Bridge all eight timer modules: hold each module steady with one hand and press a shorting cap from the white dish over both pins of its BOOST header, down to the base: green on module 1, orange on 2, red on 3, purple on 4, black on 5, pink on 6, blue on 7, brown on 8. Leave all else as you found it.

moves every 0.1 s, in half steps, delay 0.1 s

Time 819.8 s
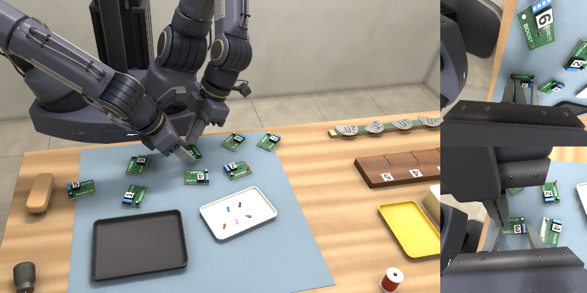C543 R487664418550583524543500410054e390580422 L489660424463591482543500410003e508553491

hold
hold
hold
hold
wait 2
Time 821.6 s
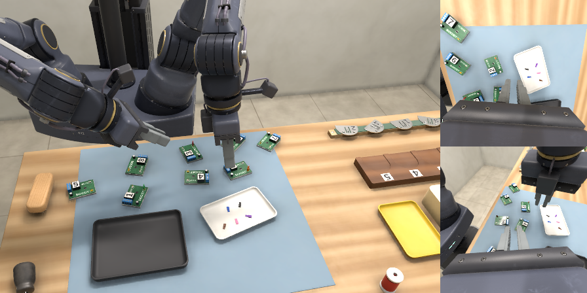C543 R476636397569563536553489416013e369587416 L514648387521597489499489401013e511558464

R482478450502490475500 L548542422510524459500
R484482454502492475500 L540548438510520463500
R488488466502496482500 L525544461506514476500
R494492480501498487500 L512534482505510484500
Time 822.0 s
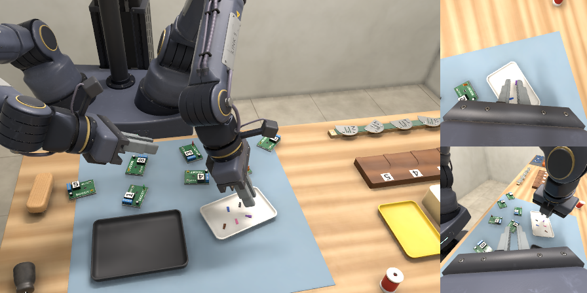C543 R473633387576551541556482419013e366596411 L523658373543590491483499401013e508565445

R497496493500498493500 L505518496
R498498499
hold
hold
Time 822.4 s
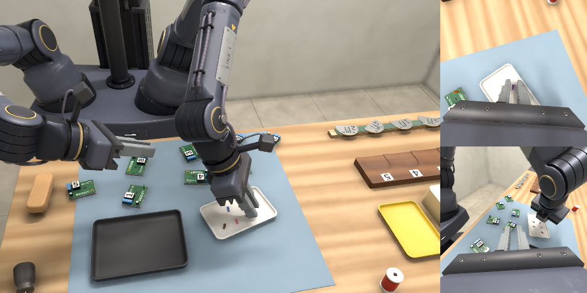C543 R473632386577548542556480420013e366598410 L523660372545589491481500402013e507566443

hold
hold
R501498503
hold
R501498503
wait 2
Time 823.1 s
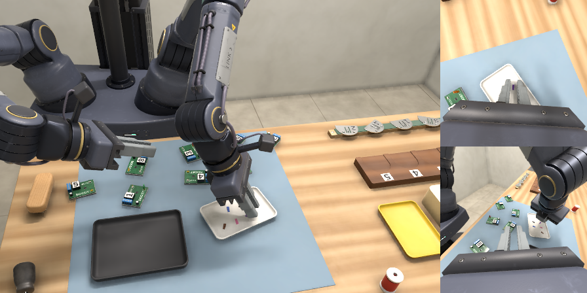C543 R473632386577548542556480420013e366598410 L523660372545589491481500402013e507566443

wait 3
L497508501
L497518501498502499487
L497516501
L497508501
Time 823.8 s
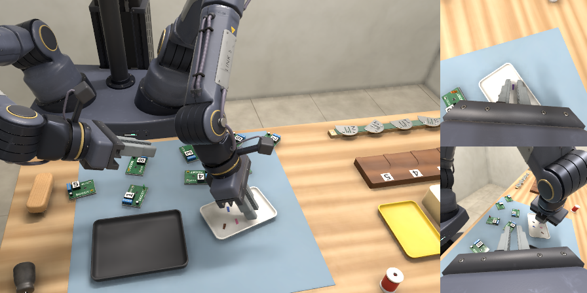C543 R473632386577548542556480420013e366598410 L523663372546589491480500402013e507567442

L499502502
hold
hold
hold
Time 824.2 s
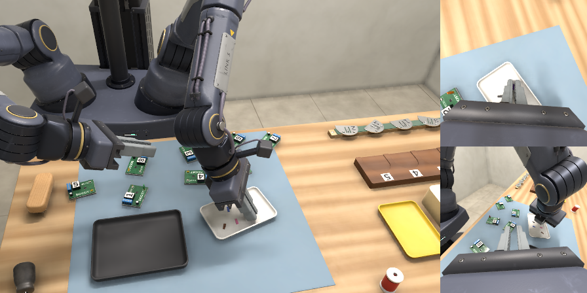C543 R473632386577548542556480420013e366598410 L523663372546588490480500402004e507567442

hold
L499488502
L496474502499498502500
L487454508492492509500
R501500503 L475444517484486521500
R506502506499500497500 L457442529475478534500
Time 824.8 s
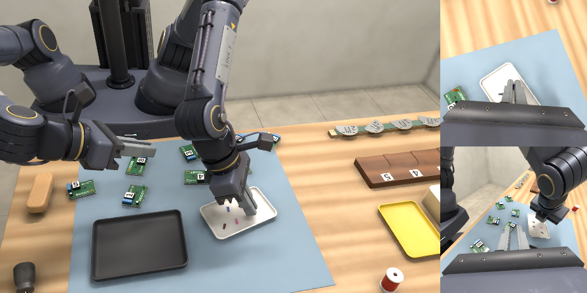C543 R473632386577548542556480420013e366598410 L522658372543589490483497402004e507565445

R512506508500498496500 L440452537472470544500
R519508508500498496500 L431462544470466550500
R522510510 L425470546472464554500
R526512512500500496500 L423478548477464554500
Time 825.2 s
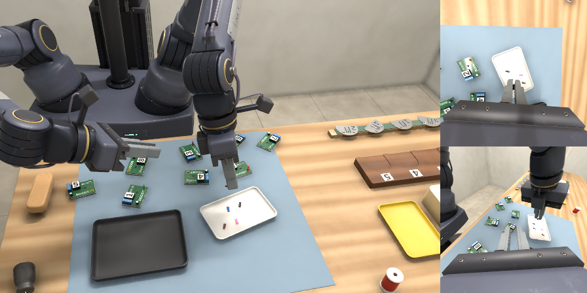C543 R476634387578546543556479420013e369600409 L508647381515596475512473404004e510556468

R527516513500500496500 L425482546480466556500
R529516514499498494500 L432488542484470554500
R529514514 L444492535487474549500
R523510512499500497500 L463496524490480537500
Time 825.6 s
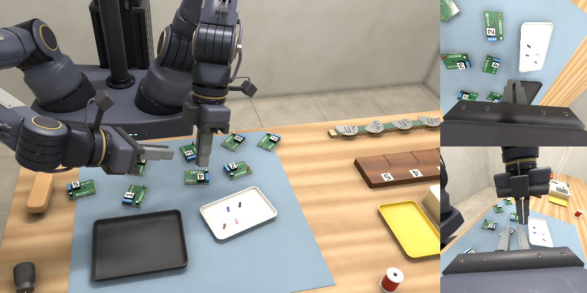C543 R482637389579544543556477421013e371603408 L495644389488592463542471414004e510554480

R515506510 L482496512496488521500
R507504504 L492498505499494509500
hold
hold
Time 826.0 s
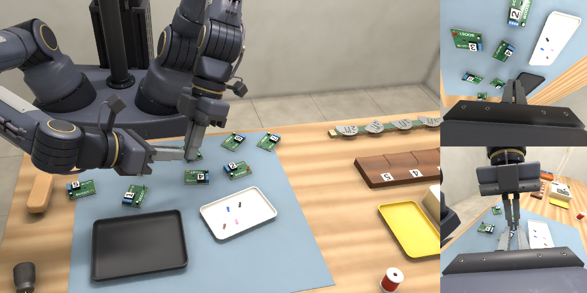C543 R486639391579543543556476421013e373604407 L490644392476587457556476421004e509554486

hold
hold
hold
R496498502
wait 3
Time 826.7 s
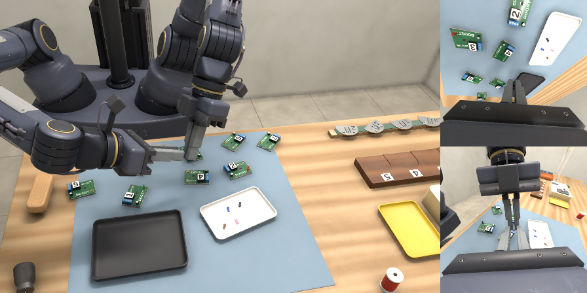C543 R486639391579543543556476421013e373604407 L490644392476587457556476421004e509554486

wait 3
R507502504
R513506509500500500487
R512506508
R504502505
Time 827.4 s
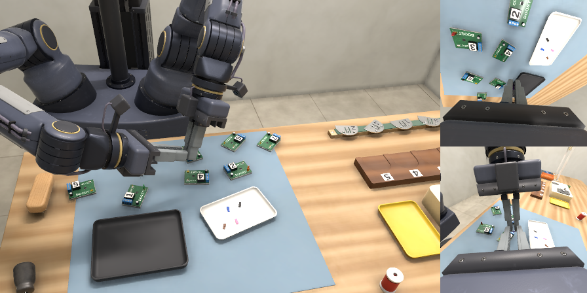C543 R488640392579543543556476421013e375605407 L490644392476587457556476421004e509554486

hold
L498498503
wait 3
L498498503500502500510
L498498503500502500509
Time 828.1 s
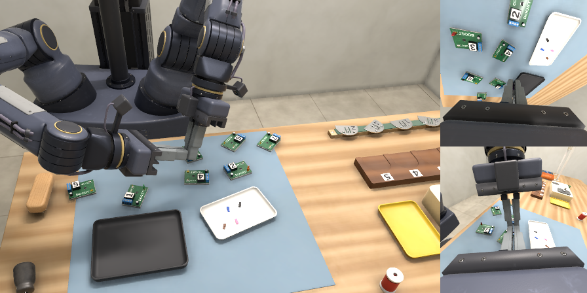C543 R488640392579543543556476421003e375605407 L490644392476587457556476421004e509554486

hold
hold
R494496501 L501494503499500502540
R488492497 L503486507499500502540
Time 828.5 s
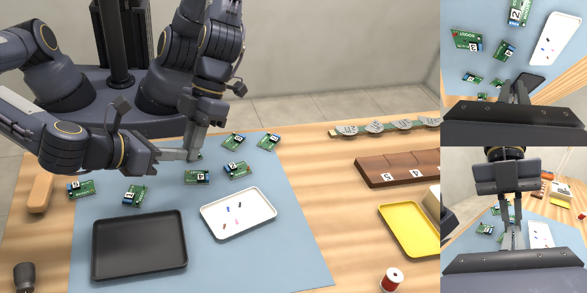C543 R488640392579543543556476421003e374605407 L490644393475587457556476420013e509554486

R476486496503506507500 L505478510503512492540
R465480499507516522500 L507472514508532481540
R457478511510526533500 L507476514515554474540
R457482527512536541500 L508488510520572470530
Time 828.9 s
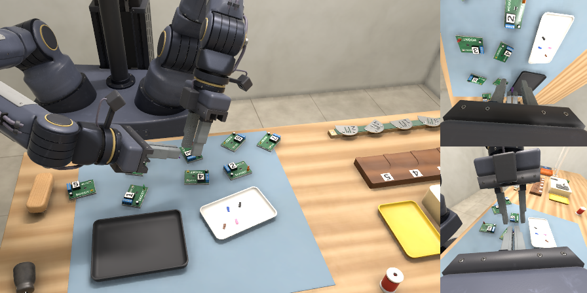C543 R483638391578548540553483417003e371599409 L491640394476589462545475414039e509554488

R459484538512544544500 L506498506522582469500
R463486543511548543500 L505506503524586475500
R466490545508550539500 L504514500525584483500
R468492549508554536500 L503520499526586489500
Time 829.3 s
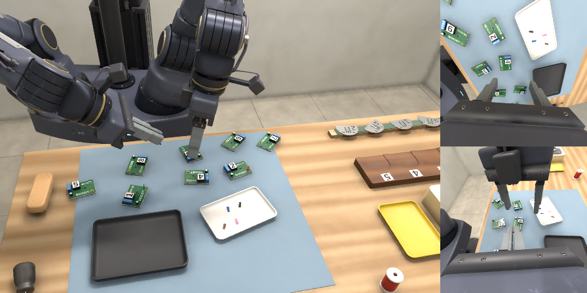C543 R474634399569570518521505402003e368571429 L493639395483598494477490403069e511556470

R471496548505556532500 L502524501527586496500
R474500547503558528500 L502528501529586502500e513538411
R477504547500558522500 L502532501531584508500
R480508542498556518500 L502536501531578515500
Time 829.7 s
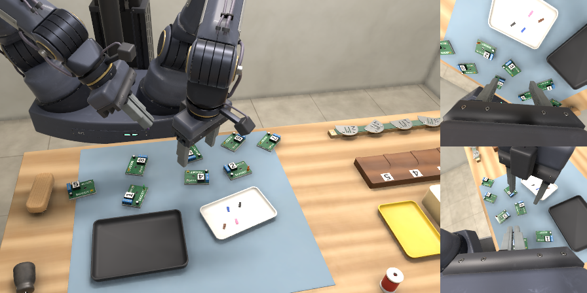C543 R468634409554584494477508403003e373556451 L494645395490596524422508438069e513564452

R484514535496552514500 L500538504529570519500
R491518528495548511500 L500542507526560519500
R497522519496538507500 L499540509521546516500
R501520510496524502500 L499532509512530510500
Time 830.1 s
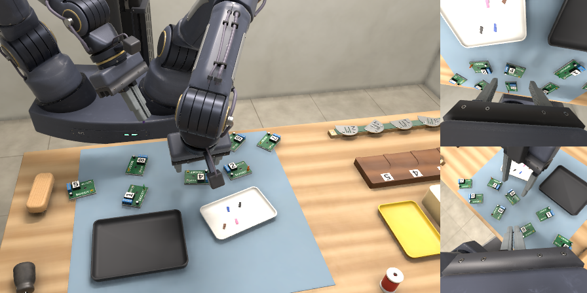C543 R465637415541588476446502416003e378552461 L494653396495589546402504480069e514572440

R500516504497514501500 L497520508507516507500
L498508506503506502500
hold
L497498501
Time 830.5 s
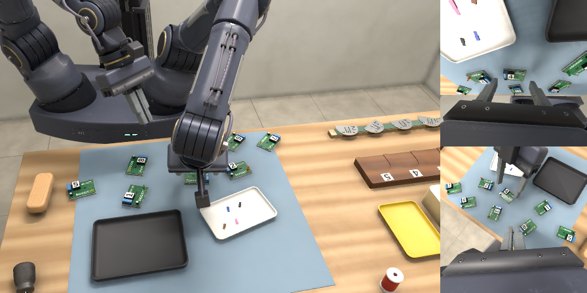C543 R466640416537588469436500423003e382551464 L494658397497585553400500495069e514576435

hold
hold
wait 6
L497508501
L497516501
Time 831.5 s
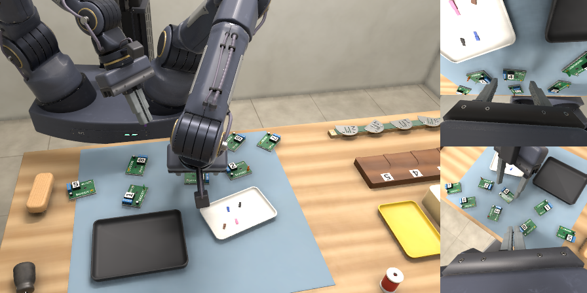C543 R466640416537588469436500423003e382551464 L494658397497585552400500495069e514576435

L499522502
L498524503498500499474
L498518503
L499508502500500500500
